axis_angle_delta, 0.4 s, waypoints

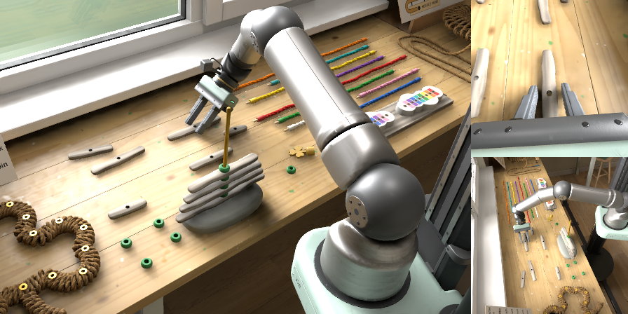R 203 -597 776, 63 27 -73, 39 -92 0, 37. Base. Camera 449 481 1617, -24 -72 -65, -96 26 7

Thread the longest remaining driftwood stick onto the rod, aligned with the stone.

position: 0.0 0.0 0.0; gripper: 0.0
base: 0.0 0.0 0.0
